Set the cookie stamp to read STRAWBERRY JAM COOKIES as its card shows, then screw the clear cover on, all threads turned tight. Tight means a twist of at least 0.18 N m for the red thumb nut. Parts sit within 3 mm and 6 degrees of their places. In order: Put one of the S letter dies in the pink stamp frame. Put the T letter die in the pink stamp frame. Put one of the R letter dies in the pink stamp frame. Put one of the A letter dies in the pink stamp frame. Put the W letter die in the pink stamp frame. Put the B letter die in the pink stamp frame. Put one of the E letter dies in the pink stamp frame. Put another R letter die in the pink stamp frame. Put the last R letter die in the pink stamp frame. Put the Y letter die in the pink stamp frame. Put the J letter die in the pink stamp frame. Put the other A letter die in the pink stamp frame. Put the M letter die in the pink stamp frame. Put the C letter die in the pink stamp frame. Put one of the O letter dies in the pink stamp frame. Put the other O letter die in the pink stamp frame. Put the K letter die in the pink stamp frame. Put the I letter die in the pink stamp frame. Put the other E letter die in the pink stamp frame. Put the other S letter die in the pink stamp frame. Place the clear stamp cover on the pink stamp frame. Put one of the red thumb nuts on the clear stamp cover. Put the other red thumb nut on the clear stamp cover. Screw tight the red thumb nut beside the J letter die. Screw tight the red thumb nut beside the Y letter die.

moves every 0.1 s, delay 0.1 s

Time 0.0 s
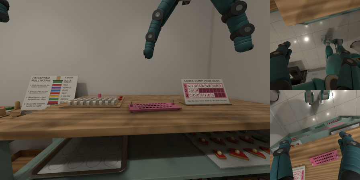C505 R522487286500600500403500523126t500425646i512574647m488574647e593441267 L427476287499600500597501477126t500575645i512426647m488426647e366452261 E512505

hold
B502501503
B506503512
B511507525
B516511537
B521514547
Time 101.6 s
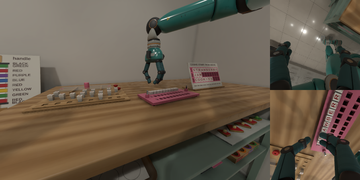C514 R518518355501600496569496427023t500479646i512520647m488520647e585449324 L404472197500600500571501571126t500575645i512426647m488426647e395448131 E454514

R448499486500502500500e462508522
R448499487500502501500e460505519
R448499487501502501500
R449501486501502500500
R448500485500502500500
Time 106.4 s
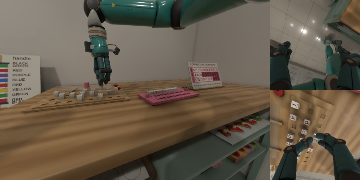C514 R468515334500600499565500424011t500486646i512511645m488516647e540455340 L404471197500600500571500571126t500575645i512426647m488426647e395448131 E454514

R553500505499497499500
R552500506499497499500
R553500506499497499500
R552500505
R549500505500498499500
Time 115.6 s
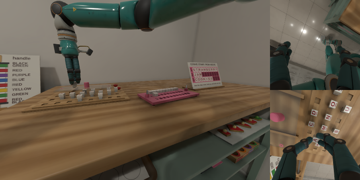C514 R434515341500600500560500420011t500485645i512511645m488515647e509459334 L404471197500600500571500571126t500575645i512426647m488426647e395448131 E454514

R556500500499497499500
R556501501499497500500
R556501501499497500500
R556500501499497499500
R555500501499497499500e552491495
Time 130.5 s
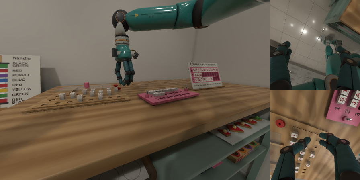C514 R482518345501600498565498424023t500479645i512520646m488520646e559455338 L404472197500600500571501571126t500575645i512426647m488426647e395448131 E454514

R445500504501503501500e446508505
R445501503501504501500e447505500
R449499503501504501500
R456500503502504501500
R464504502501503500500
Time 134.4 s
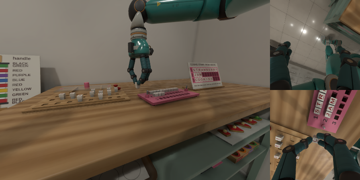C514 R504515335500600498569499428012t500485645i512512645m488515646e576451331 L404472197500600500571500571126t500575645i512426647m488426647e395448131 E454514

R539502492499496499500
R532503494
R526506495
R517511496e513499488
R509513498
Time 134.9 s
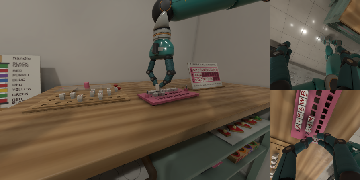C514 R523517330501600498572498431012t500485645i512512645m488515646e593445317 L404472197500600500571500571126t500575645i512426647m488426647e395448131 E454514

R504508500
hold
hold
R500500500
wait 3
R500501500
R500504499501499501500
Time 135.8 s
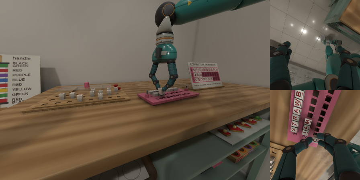C514 R524520330501600497572497431012t500485645i512512645m488515646e595445315 L404471197500600500571501571126t500575645i512426647m488426647e395448131 E454514

R500505499
R500505500501500500500
R500505500
R500505500
R500504500
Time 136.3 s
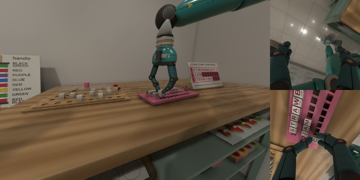C514 R524522330501600499573499431012t500485645i512512645m488515646e595445315 L404471197500600500571501571126t500575645i512426647m488426647e395448131 E454514

R500504500
R500505500
R500505500
R500505500
R500504500
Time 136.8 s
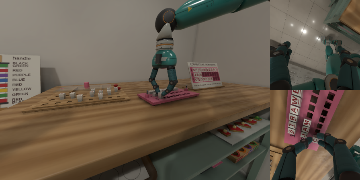C514 R524525330501600499573499431012t500485645i512512645m488515646e594446316 L404471197500600500571501571126t500575645i512426647m488426647e395448131 E454514

R500503500
hold
hold
hold
Rt500502499m500498499
Rt500499500m500499500
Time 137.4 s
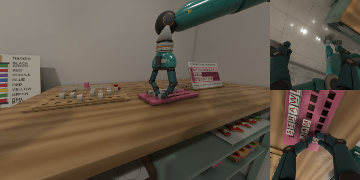C514 R524526330501600499573499431012t500485645i512512645m488515646e594446316 L404471197500600500571501571126t500575645i512426647m488426647e395448131 E454514

R500500499t500498500i500502500m500501500
Rt500498500i500503500m500502500
hold
hold
Rt500499500i500502500m500501500
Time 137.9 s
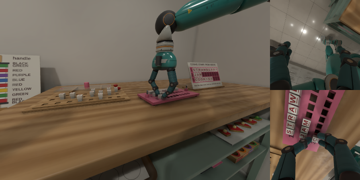C514 R524526330501600499573499431016t500483645i512514645m488517646e594446316 L404471197500600500571501571126t500575645i512426647m488426647e395448131 E454514

R500500499i500502501
R499494499i500502501
R497485500t500499501i500502501
R485480503t500497501i500503501m500502500
R467482507500502500500
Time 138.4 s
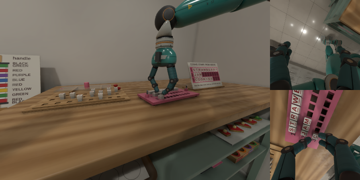C514 R523522330501600499573499431019t500481645i512517646m488518647e594445316 L404471197500600500571501571126t500575645i512426647m488426647e395448131 E454514

R453489509500504500500
R447495511500505500500
R445498511500506501500i500501500e449512531
R445499510501505501500e448508525
R446500510501505500500
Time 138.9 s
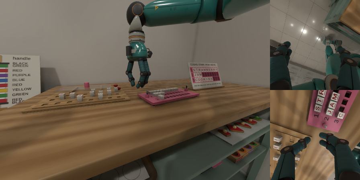C514 R500518335500600499567499426023t500479646i512519647m488520647e574452332 L404472197500600499571501571126t500575645i512426647m488426647e395448131 E454514

R446501511501505500500
R449500510501505501500
R455500508500505501500
R462501507501505501500
R469503507
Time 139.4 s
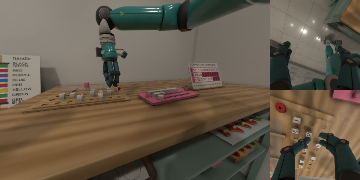C514 R470518341500600499559499420024t500479646i512520647m488520647e546457340 L404472197500600500571501571126t500575645i512426647m488426647e395448131 E454514

R477507505
R486511503500500500500
R493510502
R497505501
hold
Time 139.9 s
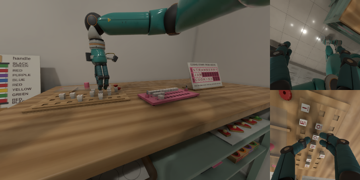C514 R461522343500600500558500419024t500479646i512520647m488520647e535460340 L404472197500600500571501571126t500575645i512426647m488426647e395448131 E454514

hold
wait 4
R500504499
R501507499
R501509499
R500508500t500505500i500495500m500496500
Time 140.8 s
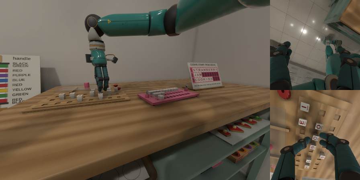C514 R461524343500600500558500419024t500479646i512520647m488520647e535461340 L404472197500600500571501571126t500575645i512426647m488426647e395448131 E454514

R500506500t500506500i500494500m500495500
R500503500t500506500i500494500m500495500
R500501500t500502499i500498499m500499499
R500499500t500505498i500497499m500497499
R500491500t500505498i500497499m500496499
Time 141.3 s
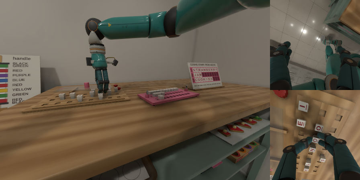C514 R461526343500600500558500419014t500484646i512514647m488516647e535462341 L404472197500600500571501571126t500575645i512426647m488426647e395448131 E454514

R503481500i500497499m500495499
R516475498m500494498
R532476495t500504499i500498499e532483499
R544484494500497500500e543486497
R551494493499494499500e548491494
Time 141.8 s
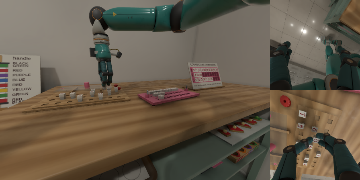C514 R468516342500600500558501419011t500486645i512511645m488516647e543456340 L404471197500600500571500571126t500575645i512426647m488426647e395448131 E454514

R552498493499494499500e551490490
R553502492498495499500
R552500492499496500500
R552499492499496500500
R552500493499495499500
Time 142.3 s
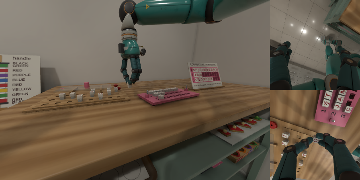C514 R496515337500600499566500425010t500486645i512510645m488516647e570451333 L404472197500600500571500571126t500575645i512426647m488426647e395448131 E454514

R551501493499495499500
R544501493499496499500
R536502495499496499500
R529504496
R524507497
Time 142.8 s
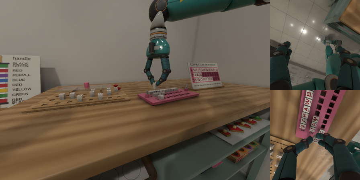C514 R521515333501600498572498431010t500486645i512510645m488516647e592446318 L404471197500600500571500571126t500575645i512426647m488426647e395448131 E454514

R516510498
R509512499
R503508500
R501503500
hold
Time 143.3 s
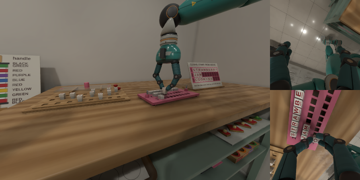C514 R528520332501600498572498431010t500486645i512510645m488516647e597444312 L404471197500600500571500571126t500575645i512426647m488426647e395448131 E454514

hold
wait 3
R499501500
R499504500499501500500
R499505501
R500505501
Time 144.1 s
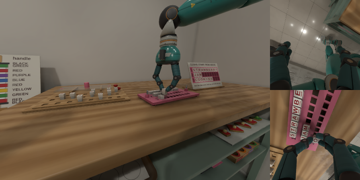C514 R528521332501600497572497430010t500486645i512510645m488516647e597444312 L404471197500600500571501571126t500575645i512426647m488426647e395448131 E454514

R500504500
R500504499
R500505500
R500505500
R500504500
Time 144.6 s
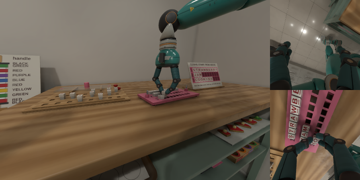C514 R528523332501600497572497430010t500486645i512510645m488516647e596444313 L404471197500600500571501571126t500575645i512426647m488426647e395448131 E454514

R500504500
R500505500
R500505500
R500503500
Rm500493498
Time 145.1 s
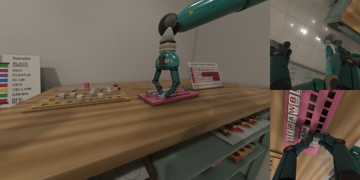C514 R528526332501600497572497430010t500486645i512510645m488516647e596445314 L404471197500600500571501571126t500575645i512426647m488426647e395448131 E454514

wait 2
Rt500502499m500497499
Rt500501500m500501500
Rt500498500i500502500m500502500
Rt500497500i500503500m500503500
Rt500497500i500504500
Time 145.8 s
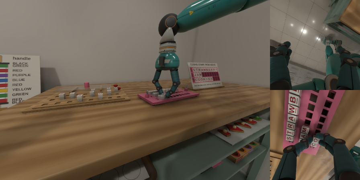C514 R528526332501600497572497430012t500485645i512510645m488518647e596445314 L404471197500600500571501571126t500575645i512426647m488426647e395448131 E454514

hold
Rt500498500m500499500
hold
R501500499
Rt500498500
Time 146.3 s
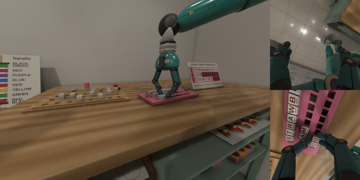C514 R528526332501600497572497430017t500483645i512514645m488519647e596445314 L404471197500600500571501571126t500575645i512426647m488426647e395448131 E454514

R500495499i500501500
R497486500i500502501
R486481502t500498500i500504501m500502500
R470482507500501500500i500504501
R457488510500503500500
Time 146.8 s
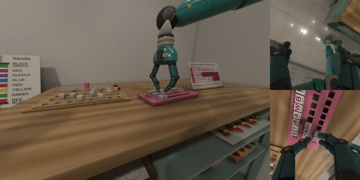C514 R526521332501600497572497430020t500481645i512516646m488518647e595445314 L404471197500600500571501571126t500575645i512426647m488426647e395448131 E454514

R450494511501505500500i500502501
R448498511501506500500e455513533
R449500511501506500500i500501500e453510528
R449500511502505500500i500501500
R449500511501504501500
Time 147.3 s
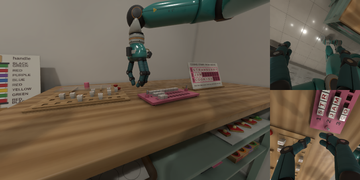C514 R500518338501600498565498424023t500479645i512519647m488520647e573451332 L404471197500600500571501571126t500575645i512426647m488426647e395448131 E454514

R452500511501504501500
R459500509502505501500
R466502507501504501500
R472504506501502500500
R479507505501501500500
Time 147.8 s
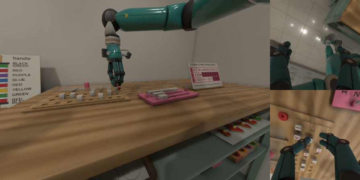C514 R475518344500600499559499419024t500479645i512520647m488520647e550456339 L404471197500600500571501571126t500575645i512426647m488426647e395448131 E454514

R486510503
R493510502
hold
R500501500
hold
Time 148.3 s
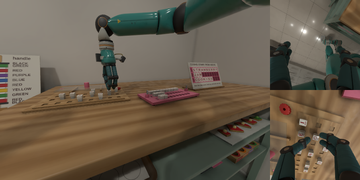C514 R469522346500600500558500419024t500479645i512520647m488520647e543459340 L404471197500600500571501571126t500575645i512426647m488426647e395448131 E454514

hold
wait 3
R500504500
R500508500
R500509499
R500507500t500504500i500496500m500495500
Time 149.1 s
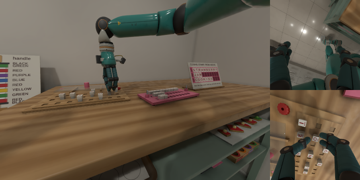C514 R469524346500600500558500419024t500479645i512520647m488520647e543460341 L404471197500600500571501571126t500575645i512426647m488426647e395448131 E454514

R500505500i500495500
R500504500t500504500i500495500m500495500
Rt500500501i500499500m500499500
R500499500t500503499i500498499m500497499
R500491500t500505498i500497499m500495498
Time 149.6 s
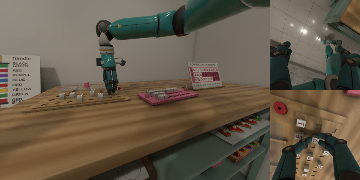C514 R469526346500600500558500419016t500483646i512515647m488516647e543461341 L404471197500600500571501571126t500575645i512426647m488426647e395448131 E454514

R503482500
R515476498t500504499
R529475495i500498500
R540483493499497500500m500495499e539484492
R547493492499494500500
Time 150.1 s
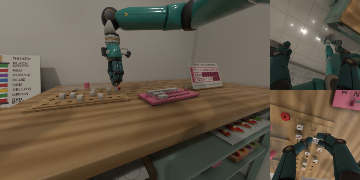C514 R478516344500600501559500419012t500485645i512512646m488515646e550456339 L404472197500600500571500571126t500575645i512426647m488426647e395448131 E454514

R549498492499494500500t500504499
R550500492499495499500m500494498
R551500491499496499500
R550500491499496499500
R550500492499495499500
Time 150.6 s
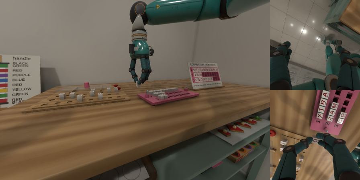C514 R505515339500600499566499425011t500485645i512511646m488515647e576450330 L404472197500600500571500571126t500575645i512426647m488426647e395448131 E454514

R547501492499495499500
R540501494499496499500
R533502495499496500500
R527504496499497500500
R523507496
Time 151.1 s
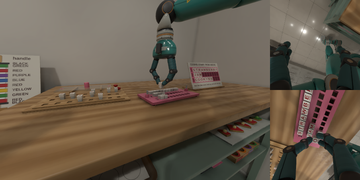C514 R527516335501600498572498431011t500485645i512511646m488515647e595445314 L404472197500600500571500571126t500575645i512426647m488426647e395448131 E454514

R515510498
R508512499e504501496
R503508499500500499500e501504501
R500503500
hold
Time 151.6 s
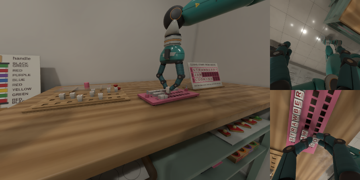C514 R533520334501600498573497431011t500485645i512511646m488515647e600444309 L404472197500600500571501571126t500575645i512426647m488426647e395448131 E454514

hold
Ri500499500m500493498
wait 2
R500501500
R500503500499501500500
R499505500
R499505501499501499500
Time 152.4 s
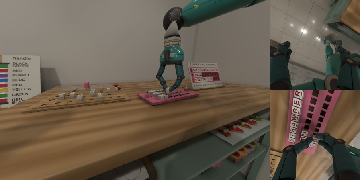C514 R533521334501600497572497431011t500485645i512510646m488515647e599444309 L404472197500600500571501571126t500575645i512426647m488426647e395448131 E454514

R500505500
R500505500
R500504500
R500504500
R500505500
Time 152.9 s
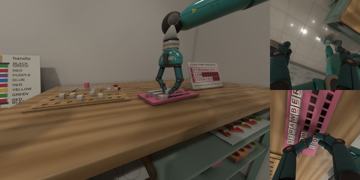C514 R532524334502600496572496430011t500485645i512510646m488515647e598445311 L404472197500600500571501571126t500575645i512426647m488426647e395448131 E454514

R500505500
R500504500
R500504500
R500504500
hold
